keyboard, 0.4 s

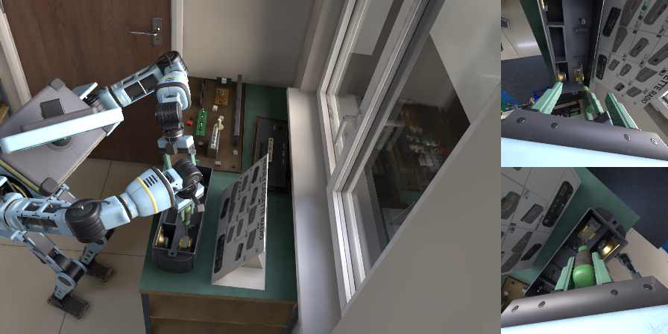R -59 1239 861, 1 100 -1, -68 0 -73, 29. L -88 1173 993, 24 88 -42, 90 -36 -24, 80. Base. Camera 1461, 10 75 66, 99 -13 0

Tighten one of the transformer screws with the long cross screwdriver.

R> d5 s1 q49 x29
